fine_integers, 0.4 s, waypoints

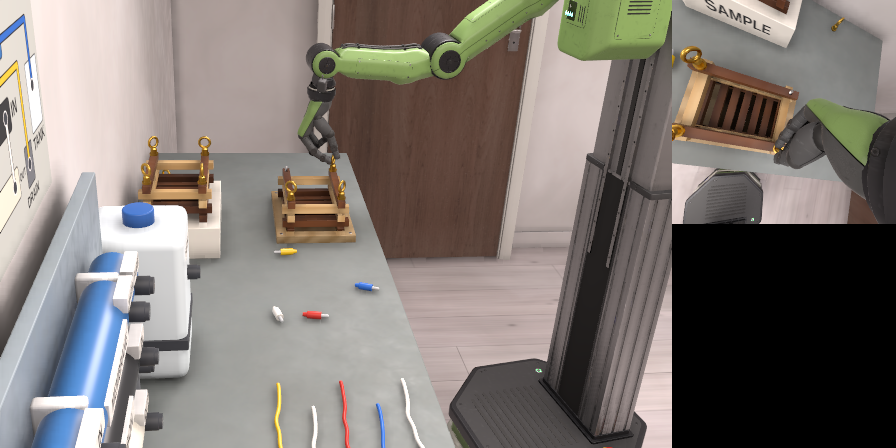R 607 -172 124, -52 28 -81, 69 -42 -59, 6, tips 15 35 126, 22 55 126, 4 57 128, -10 40 66. Base. Camera 1124 1484 784, -28 -86 -43, -96 29 5
60653,-17151,12404,-22350,-12793,4446,623,1495,3484,12556,2189,5467,12573,359,5747,12821,-1000,4009,6551,0,0,0

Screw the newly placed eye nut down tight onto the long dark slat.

60334,-17582,12390,-25328,-2102,886,0,1351,5131,12012,2116,4836,12350,431,4788,12417,-1002,4008,6560,1,-1,-2
